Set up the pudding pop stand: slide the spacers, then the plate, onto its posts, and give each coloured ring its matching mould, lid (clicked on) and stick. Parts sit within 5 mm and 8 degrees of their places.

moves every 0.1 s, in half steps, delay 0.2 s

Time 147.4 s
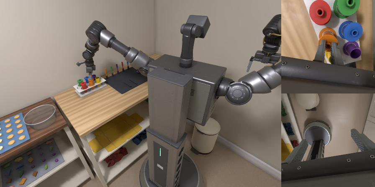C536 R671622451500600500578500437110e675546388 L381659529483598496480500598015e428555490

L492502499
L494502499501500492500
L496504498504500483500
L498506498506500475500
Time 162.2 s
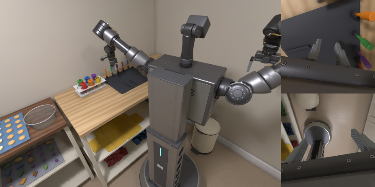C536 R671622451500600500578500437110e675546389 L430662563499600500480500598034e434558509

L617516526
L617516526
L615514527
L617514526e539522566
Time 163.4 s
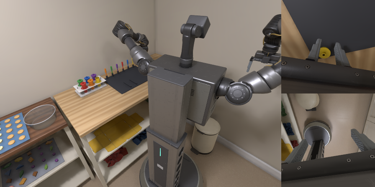C536 R671622451500600500578500437110e675546389 L499672578499600499479501598034e461566544

L527514507
hold
hold
hold
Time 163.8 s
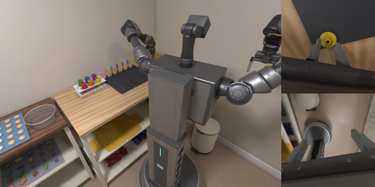C536 R671622451500600500578500437110e675546389 L512676580499600499479501598034e473568551

hold
L500508500
L500518500502500500500
L500524500
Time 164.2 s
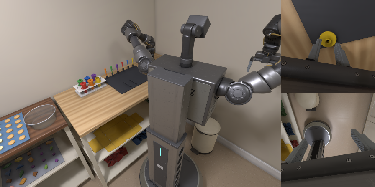C536 R671622451500600500578500437110e675546388 L512676580500600500480500598034e473568551

L500526500
L500522500
L502514500
hold
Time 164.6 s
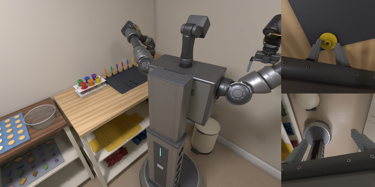C536 R671622451500600500578500437110e675546388 L512681580500600500480500598034e473570553

hold
L500500500500500498476
hold
L498500500500500500500
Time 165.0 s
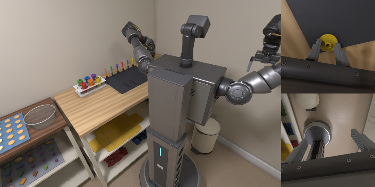C536 R671622451500600500578500437110e675546388 L512682580500600500480500598034e474571553

hold
hold
hold
L500498500
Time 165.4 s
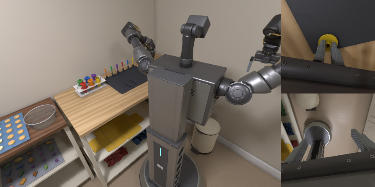C536 R671622451500600500578500437110e675546388 L512682580500600500480500598015e473571553

L500484500500500500490
L498468498
L483458494
L464456485
L433462477500500502500
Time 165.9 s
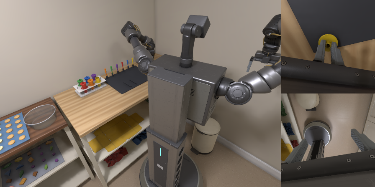C536 R671622451500600500578500437110e675546388 L512681580500600500480500598015e473570552

L408468467498500504500
L394474462499500506500
L392476461499500506500e422494440
L392478461499500506500e429490435
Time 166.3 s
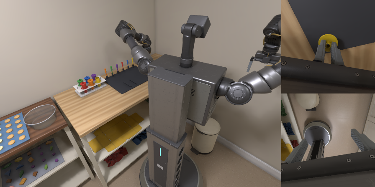C536 R671622451500600500578500437110e675546389 L503672577500600501480499598015e460567544

L389476459497500506500
L389478459497500506500
L388476461499500508500
L388476461
